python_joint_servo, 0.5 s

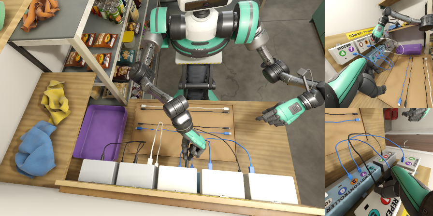R joints 91 14 -54 64 61 -80 -73, 674 -47 370, 71 -27 -65, -2 92 -40, 0, tips 15 39 125, 16 55 126, 6 44 63, -10 42 57, -21 41 51. L joints 39 36 10 98 91 -99 -16, 475 256 316, -6 -51 -86, -66 66 -35, 25, tips 15 -19 124, 15 -74 125, 6 -43 74, -10 -41 66, -22 -40 59. Torso joints 296. Base. Camera 770 -41 1034, -40 -16 -90, -9 99 -14
right.servo_j([1.581, 0.240, -0.938, 1.118, 1.070, -1.395, -1.268])
right.gripper.move(0.000)
right.move_thumb(0.015, 0.039, 0.125)
right.move_index(0.016, 0.055, 0.126)
right.move_middle(0.006, 0.044, 0.063)
right.move_ring(-0.010, 0.042, 0.057)
right.move_little(-0.021, 0.041, 0.051)
left.servo_j([0.674, 0.622, 0.174, 1.706, 1.583, -1.722, -0.276])
left.gripper.move(0.025)
left.move_thumb(0.015, -0.019, 0.124)
left.move_index(0.015, -0.074, 0.125)
left.move_middle(0.006, -0.043, 0.074)
left.move_ring(-0.010, -0.041, 0.066)
left.move_little(-0.022, -0.040, 0.059)
torso.move(0.296)
base.move(0.000, 0.000, 0.000)

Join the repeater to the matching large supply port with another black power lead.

right.servo_j([1.588, 0.219, -0.938, 1.059, 1.069, -1.374, -1.300])
right.move_thumb(0.017, 0.059, 0.118)
right.move_index(0.020, 0.035, 0.119)
right.move_middle(0.006, 0.045, 0.062)
right.move_ring(-0.011, 0.042, 0.056)
left.servo_j([0.680, 0.621, 0.167, 1.696, 1.579, -1.721, -0.280])
left.gripper.move(0.024)
left.move_thumb(0.015, -0.019, 0.125)
left.move_middle(0.006, -0.044, 0.074)
left.move_little(-0.021, -0.040, 0.058)
